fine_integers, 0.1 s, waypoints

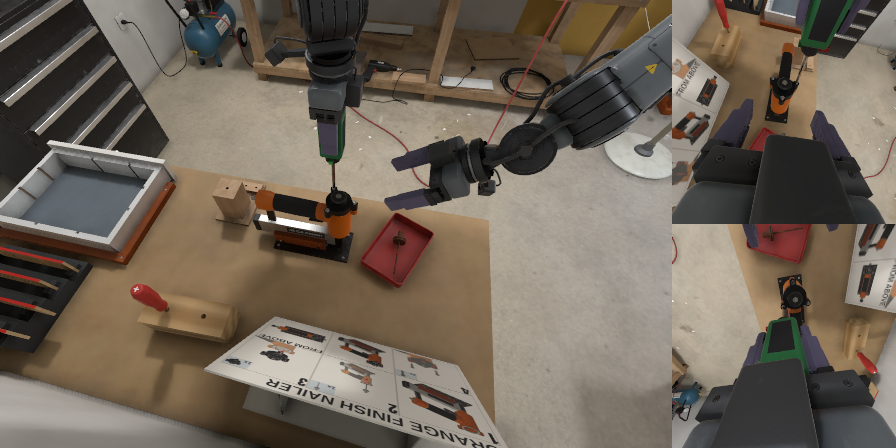R 307 36 1155, -1 0 -100, 100 2 -1, 46. L 336 162 1094, 0 -82 -58, -100 0 0, 84. Base. Camera 717 141 1544, -51 -13 -85, -22 98 -2
30710,3575,115547,-21964,-22438,89,4608,33560,16170,109417,16474,-16484,8540,8427,0,0,0

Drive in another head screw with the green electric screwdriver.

30695,3571,115947,-22200,-22203,-49,3634,33492,16170,109381,16475,-16490,8542,8426,47,75,-1
